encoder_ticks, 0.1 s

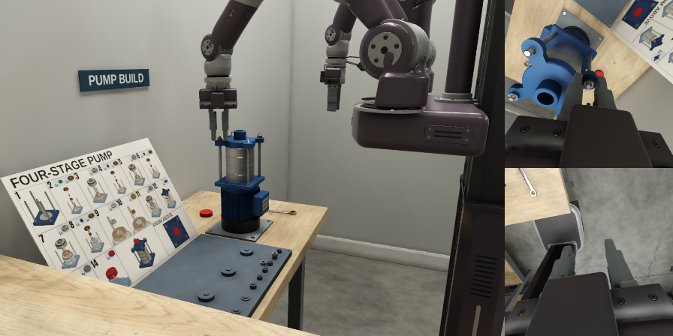R joints 25 1 22 131 1 25 -29, 287 -294 1043, 1 0 -100, 6 -100 0, 44. L joints -12 33 23 82 0 42 127, 493 95 994, -1 0 -100, 90 43 -1, 20. Torso joints 780. Base. Camera -24 996 1180, 41 -88 -26, -91 -42 0
2335,2062,2295,3540,2058,2337,1715,44,1911,2424,2307,2984,2052,2531,3496,20,780,0,0,2048

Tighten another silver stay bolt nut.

2335,2062,2295,3540,2058,2337,1715,44,1911,2427,2307,2982,2053,2531,3563,20,780,0,0,2048
